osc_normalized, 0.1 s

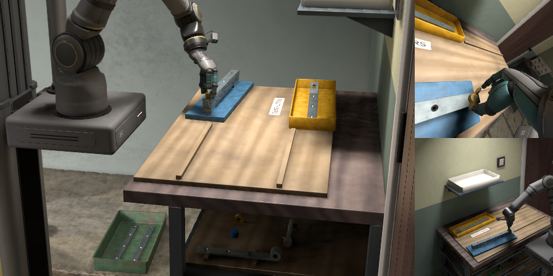R 357 157 85, 0 0 -100, 59 -81 0, 24, tips 10 15 104, 13 67 105, 6 36 62. Base. Camera 714 -1591 622, -19 92 -35, 98 20 0

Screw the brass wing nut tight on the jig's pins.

[0.064, -0.016, 0.001, -0.002, 0.004, 0.041, 0.29, 0.005, -0.013, -0.001, 0.000, 0.000, 0.000, 0.000, 0.000, 0.000, 0.000, 0.000, 0.000]
